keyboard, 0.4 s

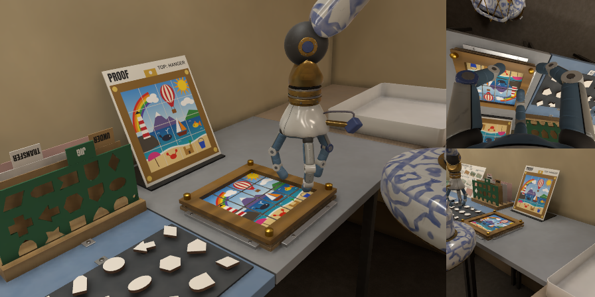R 136 343 687, 0 100 0, -86 0 -51, 60, tips 0 -38 146, 33 19 146, -33 19 147. Base. Camera 1321, -2 37 93, 100 6 0

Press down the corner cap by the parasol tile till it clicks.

esc
